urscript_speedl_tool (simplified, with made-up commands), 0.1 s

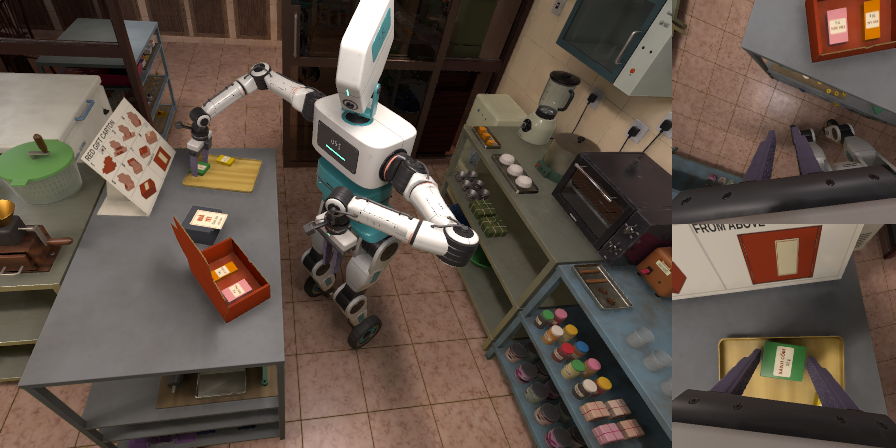R -503 1053 1324, -17 98 4, 22 0 97, 85. L 68 888 696, 0 100 0, -62 0 78, 30. Base. Camera 1073, 7 71 70, 100 -9 0

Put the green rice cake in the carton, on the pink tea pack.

right: speedl(in_tool([0.000, 0.000, 0.000, 0.00, 0.00, 0.00]), a=5)
right: rq_move(94)
left: speedl(in_tool([0.000, 0.000, 0.000, 0.00, 0.00, 0.00]), a=5)
left: rq_move(195)
set_base([0.000, 0.000, 0.00])
